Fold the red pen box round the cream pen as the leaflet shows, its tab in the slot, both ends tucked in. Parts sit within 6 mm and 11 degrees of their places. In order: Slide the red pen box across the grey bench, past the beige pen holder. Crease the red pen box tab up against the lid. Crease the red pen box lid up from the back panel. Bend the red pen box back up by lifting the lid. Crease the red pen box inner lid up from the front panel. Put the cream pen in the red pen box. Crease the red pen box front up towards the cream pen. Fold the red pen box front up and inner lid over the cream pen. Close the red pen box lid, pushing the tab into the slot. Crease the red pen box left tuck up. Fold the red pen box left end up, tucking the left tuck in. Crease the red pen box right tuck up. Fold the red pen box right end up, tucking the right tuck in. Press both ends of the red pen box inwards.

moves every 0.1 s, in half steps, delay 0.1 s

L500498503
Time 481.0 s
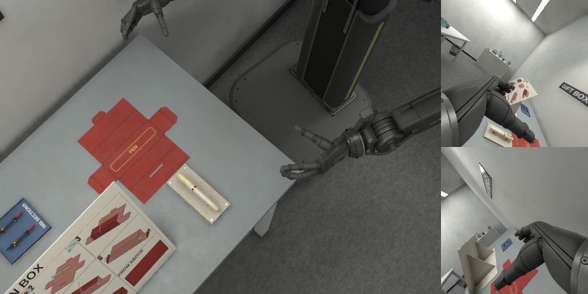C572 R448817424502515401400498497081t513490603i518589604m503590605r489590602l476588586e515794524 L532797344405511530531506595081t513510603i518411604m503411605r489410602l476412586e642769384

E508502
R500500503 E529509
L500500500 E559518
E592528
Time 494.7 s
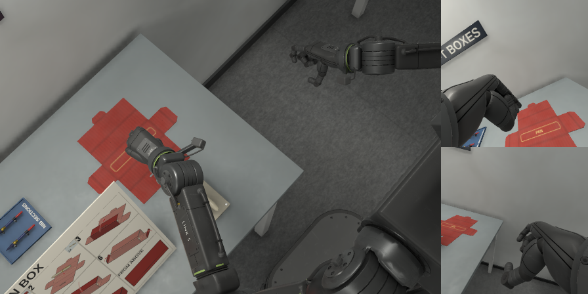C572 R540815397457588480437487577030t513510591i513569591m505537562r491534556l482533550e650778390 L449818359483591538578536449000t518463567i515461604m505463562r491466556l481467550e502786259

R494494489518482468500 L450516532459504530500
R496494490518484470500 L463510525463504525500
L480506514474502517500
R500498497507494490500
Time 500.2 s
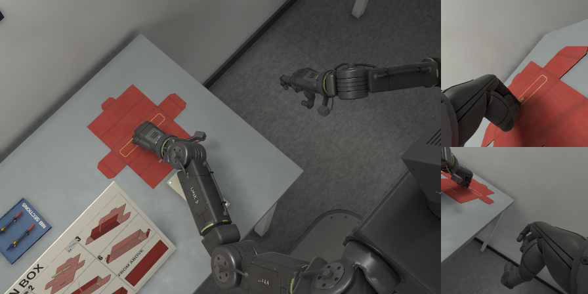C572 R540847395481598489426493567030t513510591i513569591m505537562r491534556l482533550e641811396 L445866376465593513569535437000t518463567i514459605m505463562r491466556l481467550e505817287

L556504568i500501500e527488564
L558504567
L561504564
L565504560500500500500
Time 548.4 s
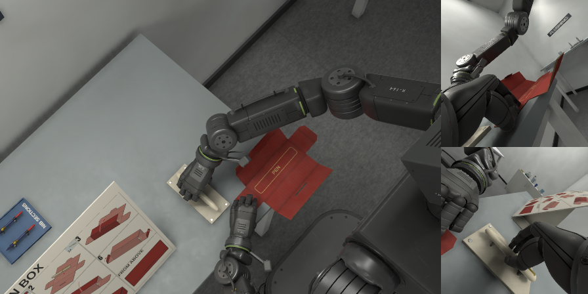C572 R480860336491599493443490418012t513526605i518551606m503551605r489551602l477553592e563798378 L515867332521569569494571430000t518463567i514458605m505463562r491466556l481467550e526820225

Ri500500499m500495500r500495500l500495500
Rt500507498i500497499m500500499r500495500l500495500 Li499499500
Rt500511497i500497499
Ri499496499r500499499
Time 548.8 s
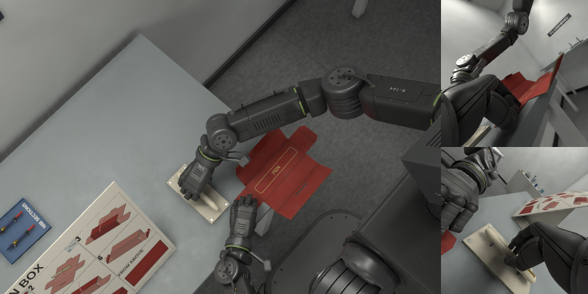C572 R480860336491599493444490418011t513525605i518550605m503548605r489546603l477547592e563798378 L515867332521569569494571430000t518463567i514458605m505463562r491466556l481467550e526820226

Rt500509498m500499500r500498499
hold
Ri500495499 Li499499500
hold
Li499498500
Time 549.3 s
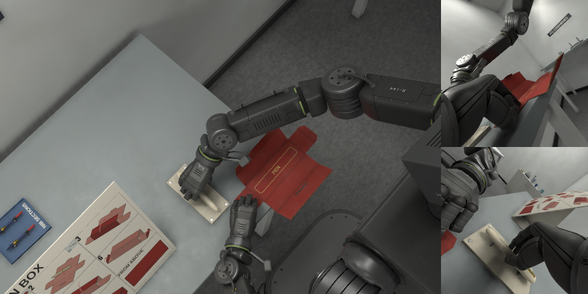C572 R480860336491599493444490418010t513526605i517550606m503549605r489546603l477545592e563798378 L515867332521569569494571430000t518463567i514458605m505463562r491466556l481467550e526820226

R501496501
R501488501
R501472501
R503450500
R503446500
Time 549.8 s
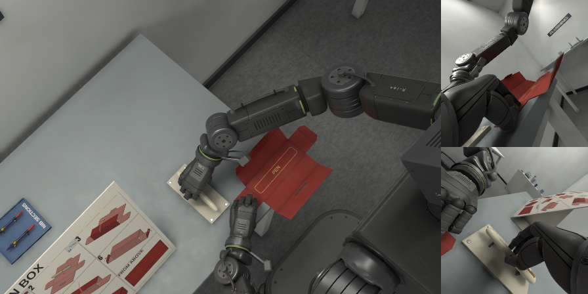C572 R480859336491599494443490418010t513526605i518550606m503549605r489546603l477545592e563798379 L515867332521569569494571430000t518463567i514458605m505463562r491466556l481467550e526820225

R501460501
Ri500494498m500498499l500499500 Li499498500
hold
hold
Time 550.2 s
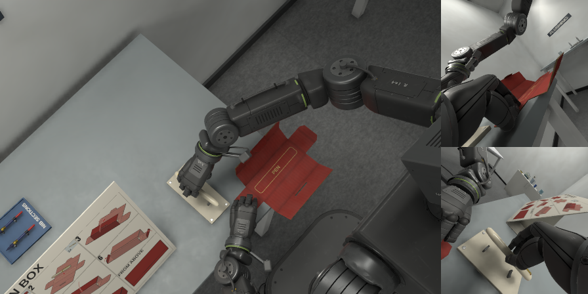C572 R480852336491599494443490418009t512528605i518550606m503548605r489544602l477545592e563795382 L515867332521569569494571430000t518463567i514458605m505463562r491466556l481467550e526820225

hold
R504492501497508503500
R506484500493516504500 Lt499500500
R507478501491522506500
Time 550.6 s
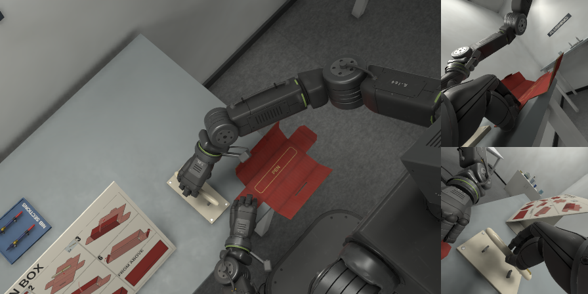C572 R480851336491599493443489419009t512528605i518549606m503548605r489544602l477544592e564795382 L515867332521569569494571430000t518463567i514458605m505463562r491466556l481467550e526820225

R508476500490522507500e521494533 Li499498500
R511474503491522508500
R517472503490522510500t502507498
R521470504490524510500 Lt501500500
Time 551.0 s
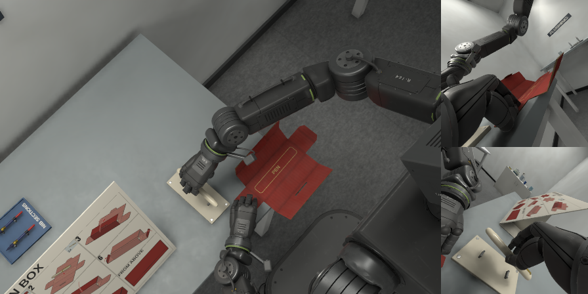C572 R480848336487599490435484426009t512528605i518549606m503548605r489544602l477544592e567794387 L515867332521569569494571430000t517463567i514457605m505463562r491466556l481467550e526820225

R524468504490524510500
R527472504490524510500
R530474504491522508500
R531478506493522510500
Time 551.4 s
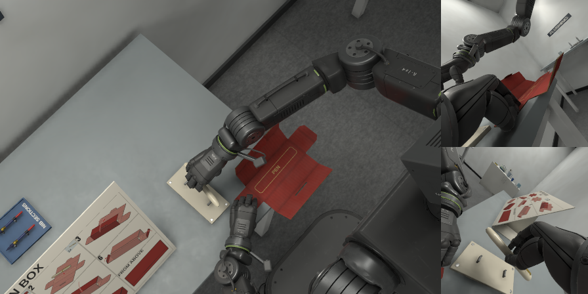C572 R484843337479597487425476438009t513528605i518549606m503548605r489544602l477544592e573794394 L515867332521569569494571430000t518463567i514457605m505463562r491466556l481467550e526820225

R535478507494524508500
R545478509494530508500
R559478512496538507500
R569482516496544507500
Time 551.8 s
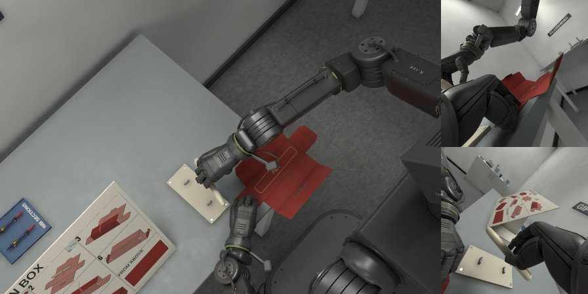C572 R489839338473595487419470450009t513528605i518549606m503548605r489544602l477544592e582800397 L515867332521569569494571430000t518463567i514457605m505463562r491466556l481467550e526820225

R572486519497548506500
R573492520499548504500
R575494519500550503500
R573498517501550501500i499494498m501500500
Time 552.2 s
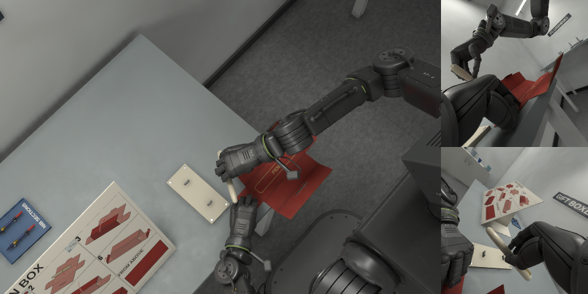C572 R500836341467594493410466473008t513528605i518549606m503548605r489544602l477544592e596811395 L515867332521569569494571430000t518463567i514457605m505463562r491466556l481467550e526820226

R573500517501548499500
R573504517501548499500
R573508517500548497500
R573512517500548494500
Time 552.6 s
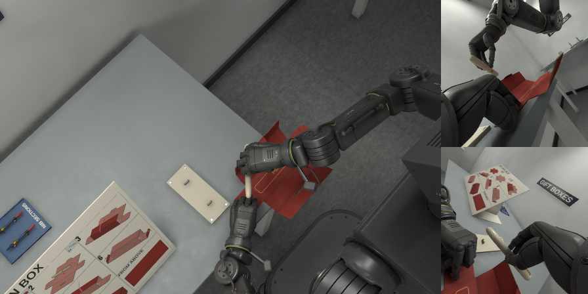C572 R512836344466594503406466499009t513528605i518549606m504548605r489544602l477544592e608820389 L515867332521569569494571430000t518463567i514457605m505463562r491466556l481467550e526820226

R571514517500546494500
R558516516500540492500e545534444
R545518511500532492500e541534437
R535520510499528490500e543540412
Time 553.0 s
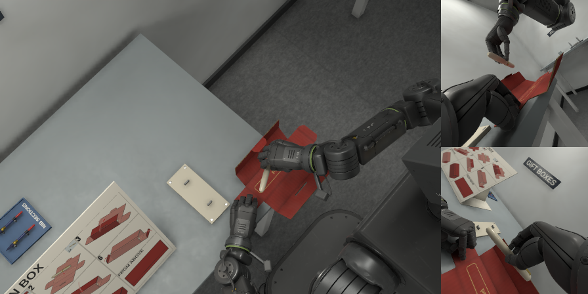C572 R524838347470595511408468524009t513528605i518549606m504548605r489544602l477544592e617825381 L515867332521569569494571430000t518463567i514457605m505463562r491466556l481467550e526820226

R531522509499526490500e547540397
R524526507496524490500e541536386
R518530507496524487500e532528384
R513534507494524486500e519520388
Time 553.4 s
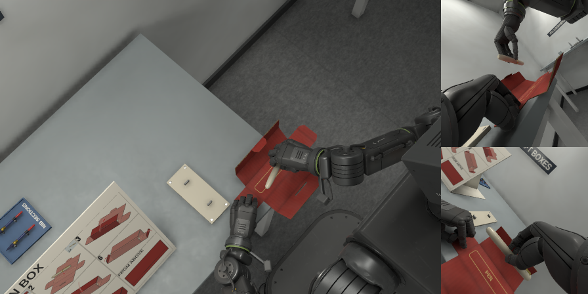C572 R529841349476596513412473539009t513528605i518549606m504548605r489544602l477544592e624831366 L515867332520569569494571430000t518463567i514457605m505463562r491466556l481467550e526820226

R510538507493524484500e510514397
R510550507490520482500e505508419 Li500499500
R507560507490514482500e499504445 Lt499500500
R506562506492508486500e503502472
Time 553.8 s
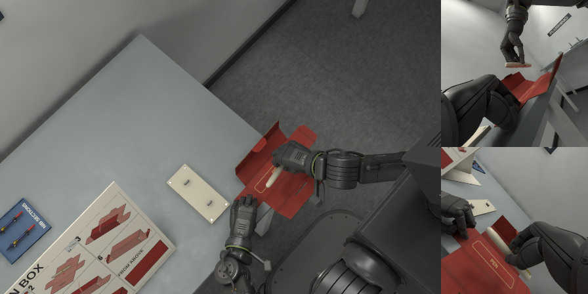C572 R531847350486598512416482551009t513528605i518549606m504548605r489544602l477544592e627834349 L515867332520569569494571430000t518463567i514457605m505463562r491466556l481467550e526820226

R504560504e507500490
R503550503 Lt500501501
R501540501
R501524501
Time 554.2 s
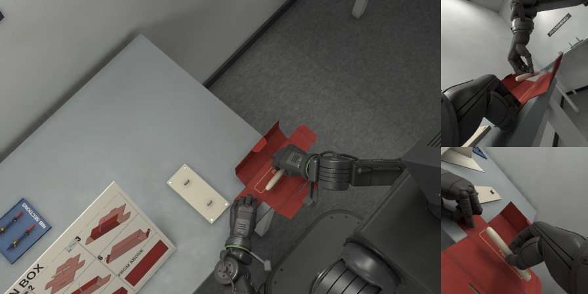C572 R532857350493599508417490555009t513528605i518549606m504548605r489544602l477544592e628834346 L515867332520569569494571430000t517463567i514457605m505463562r491466556l481467550e526820226

R501512501
Li499500500
hold
Li500500499
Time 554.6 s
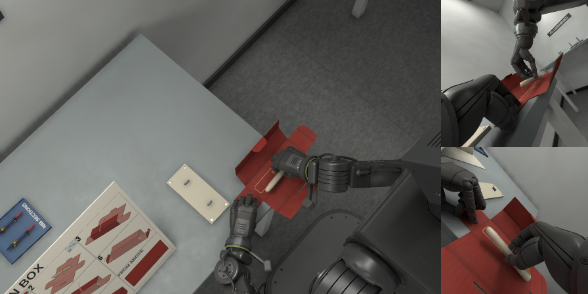C572 R532861350493599508417490555009t513528605i518549606m504548605r489544602l477544592e628834346 L515867332520570569494571430000t517463567i514457606m505463562r491466556l481467550e526820226

Li500502499
hold
R499500501 Li500501499
hold
R499500501 Lt501500500i500500499
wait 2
R499506504500492500500
R499512504500486500500
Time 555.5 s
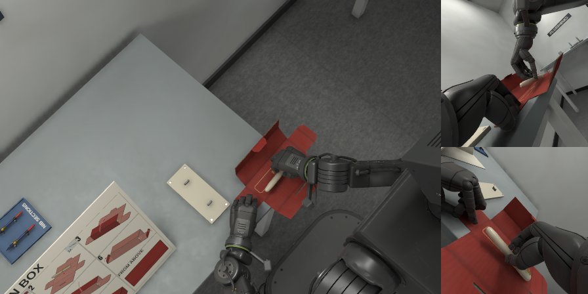C572 R532861350493599508417490555009t513528605i518549606m504548605r489544602l477544592e628834346 L515867332520569569494571430000t518463567i514458605m505463562r491466556l481467550e526820226

R499516504
R500514503500492500500 Lt499500500i500499500
R501512501
R501508501
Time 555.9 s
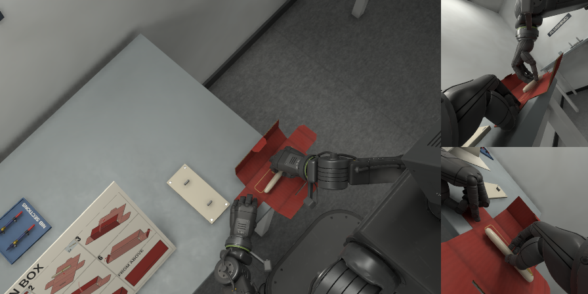C572 R532863351493599508414490549008t513528605i518549606m504548605r489544602l477544592e629834348 L515867332520569569494571430000t518463567i514458605m505463562r491466556l481467550e526820226

hold
R501504501
Lt500501501
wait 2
Rt500503499i500497499
Rt499500500i500499500
Rt500499500i500501500m500501500r500501500l500501500
Rt500499500i500502500m500502500r500502500l500502500
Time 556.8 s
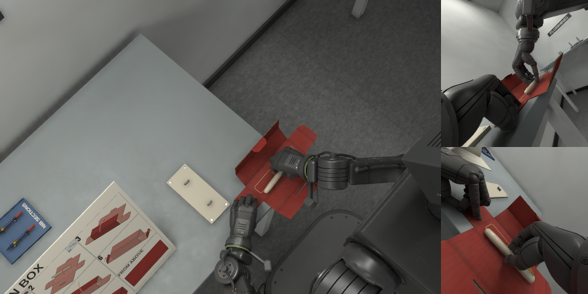C572 R532863351492599508413489549010t513527605i518550606m504548605r489544602l477544592e629834349 L515867332520570569494571430000t518463567i514457605m505463562r491466556l481467550e526820226

Rt500498500i500503500m500503500r500503500l500503500
Rt500497500i500503500m500504500r500504500l500504500
Rt500494500i500506500m500506501r500510501l500507500
Rt500497500r500510500l500508500
